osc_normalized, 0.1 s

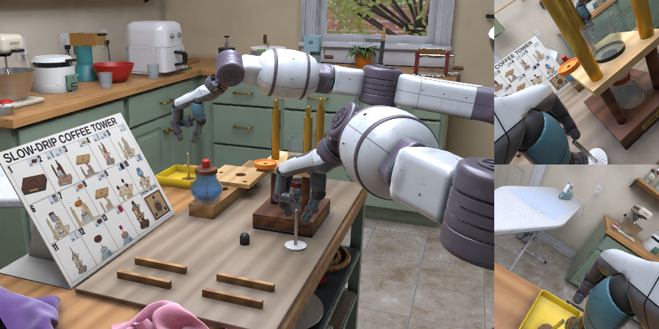R 1085 11 148, 9 0 -100, 99 7 9, 12, tips 21 35 153, 23 81 155, 9 54 92. L 597 305 99, 9 -1 -100, -99 9 -9, 11, tips 21 -36 153, 23 -80 154, 8 -55 93. Base. Camera 158 1355 559, 45 -84 -30, -88 -47 0

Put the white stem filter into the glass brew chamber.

[0.000, 0.000, 0.000, 0.000, 0.000, 0.000, 0.79, 0.000, 0.000, 0.000, 0.000, 0.000, 0.000, 0.000, 0.000, 0.000, 0.000, 0.000, 0.000, 0.000, 0.000, 0.000, 0.91, 0.000, -0.009, 0.000, 0.000, 0.011, 0.000, 0.000, 0.000, 0.000, 0.000, 0.000, 0.000]
